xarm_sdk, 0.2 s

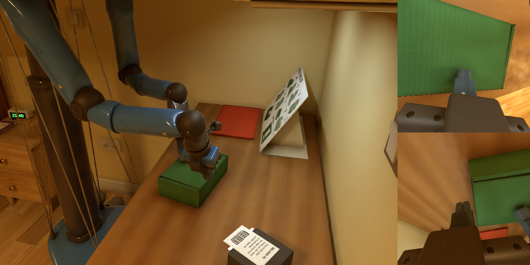R 593 -104 126, 4 40 -92, -100 3 -3, 0. L 459 -4 93, 29 -34 -89, -10 -94 33, 0. Base. Camera 900 -816 679, -38 80 -47, 90 43 0
right.set_servo_cartesian([593.0, -103.7, 125.9, -178.0, 23.6, -91.0])
right.set_gripper_position(4)
left.set_servo_cartesian([459.1, -3.9, 92.6, 159.7, -18.0, 0.7])
left.set_gripper_position(0)
base.move(0.0, 0.0, 0.0)

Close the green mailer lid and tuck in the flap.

right.set_servo_cartesian([605.3, -158.4, 134.4, -166.0, 22.3, -87.8])
right.set_gripper_position(365)
left.set_servo_cartesian([459.4, -3.9, 85.7, 160.0, -18.1, 0.7])
base.move(0.3, 0.1, 0.0)
